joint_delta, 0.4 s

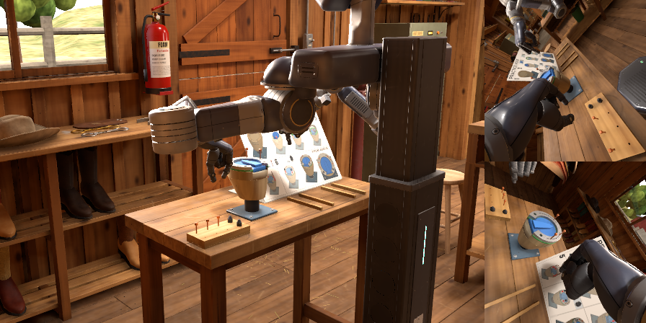R joints 65 53 -65 128 64 -87 -1, 404 -164 1013, 14 0 -99, 71 70 10, 0, tips 21 44 80, 18 48 125, 7 44 74, -10 40 66, -22 39 60. L joints 78 87 -95 115 118 -59 -66, 363 184 973, 15 -7 -99, 2 100 -7, 11, tips 15 -28 125, 15 -65 125, 6 -43 74, -10 -40 66, -21 -39 59. Torso joints 578. Base. Camera -748 1137 1394, 71 -66 -25, -69 -73 -1

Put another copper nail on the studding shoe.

R500501501501500499501500t500500500i500500500m500500500r500500500l500500500 L510400356448407567409501t500500500i500500500m500500500r500500500l500500500 T499 B500500500
